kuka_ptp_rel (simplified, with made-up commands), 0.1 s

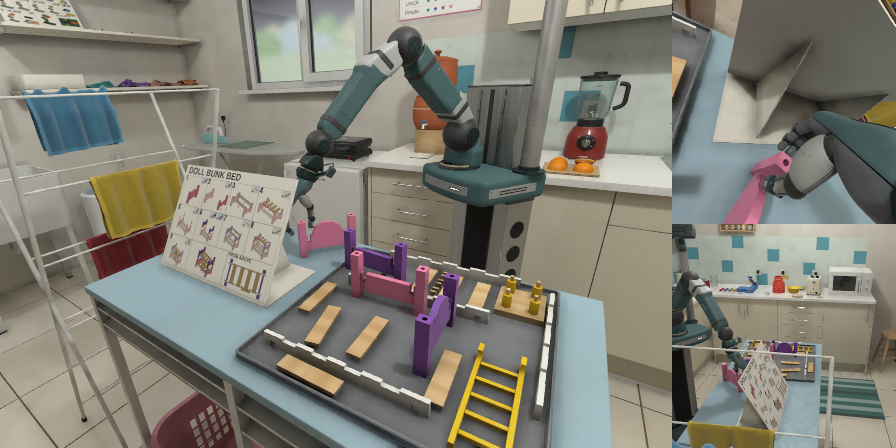R joints -3 36 102 15 6, 631 45 95, -17 5 -98, 98 -4 -17, 42, tips 15 18 124, 21 75 126, 4 75 125. Torso joints 637. Base. Camera 850 930 462, -32 -87 -37, -93 36 -4

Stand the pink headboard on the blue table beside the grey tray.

PTP_REL {A1 0.00, A2 0.59, A3 -1.52, A4 2.42, A5 0.00}
